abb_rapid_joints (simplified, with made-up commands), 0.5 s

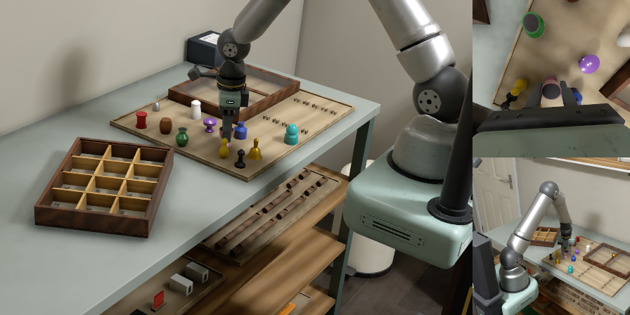R joints 8 39 16 111 -19 33 -14, 516 46 41, 0 0 -100, 58 -81 0, 36. Torso joints 526. Camera -344 1392 834, 46 -75 -47, -83 -56 8
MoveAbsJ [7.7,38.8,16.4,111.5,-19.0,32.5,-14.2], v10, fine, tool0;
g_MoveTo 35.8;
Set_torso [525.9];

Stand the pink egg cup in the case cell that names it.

MoveAbsJ [6.6,33.1,19.9,109.6,-16.9,39.9,-15.9], v150, fine, tool0;
g_MoveTo 25.9;
